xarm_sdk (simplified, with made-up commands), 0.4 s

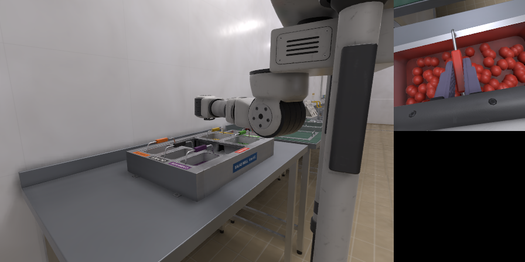R 524 -705 101, -10 -67 -74, -99 15 0, 14. Base. Camera 151 528 312, 51 -84 -17, -86 -52 -2
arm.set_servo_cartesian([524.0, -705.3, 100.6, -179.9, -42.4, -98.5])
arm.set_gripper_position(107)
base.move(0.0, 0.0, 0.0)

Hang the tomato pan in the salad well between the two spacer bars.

arm.set_servo_cartesian([523.0, -702.9, 154.3, -179.9, -42.4, -98.4])
arm.set_gripper_position(0)
